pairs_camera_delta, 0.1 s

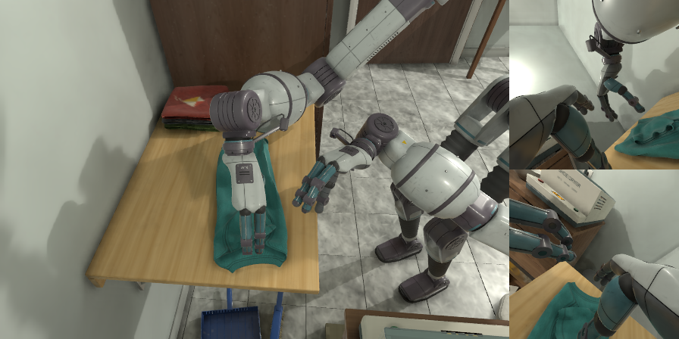R -2 121 750, 4 72 69, 4 69 -72, 104, tips 21 -5 153, 30 120 155, 6 120 154. L 130 78 756, -47 88 6, 45 19 87, 114, tips 22 10 153, 30 -125 155, 6 -126 154. Base. Camera 1491, -7 -69 -72

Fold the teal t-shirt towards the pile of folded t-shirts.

R: position x=+1 y=+27 z=+4 rotation rx=-1.6 ry=+0.8 rz=-2.2 grip=+1 thumb thumb_x=+0 thumb_y=+0 thumb_z=+0 index index_x=+0 index_y=+1 index_z=+0 middle middle_x=+0 middle_y=+0 middle_z=+0 | L: position x=+0 y=+0 z=+0 rotation rx=+0.0 ry=+0.0 rz=+0.0 grip=+1 thumb thumb_x=+0 thumb_y=+0 thumb_z=+0 middle middle_x=+0 middle_y=+0 middle_z=+0 | base forward=+0 left=+0 turn_left=+0.0
